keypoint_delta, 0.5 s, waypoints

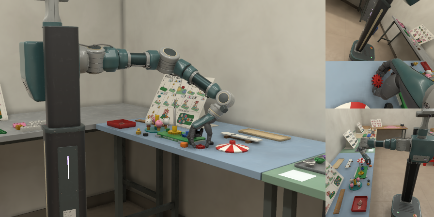R 162 409 1667, 0 100 1, -100 0 2, 37, tips 15 19 125, 24 72 126, 6 71 125, -10 40 66, -21 39 60. Base. Camera 424, 0 15 99, 100 0 0

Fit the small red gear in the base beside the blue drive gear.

R500501500483501501519501501t501519496i499490498m500492498r500500497l501500498 B500500500
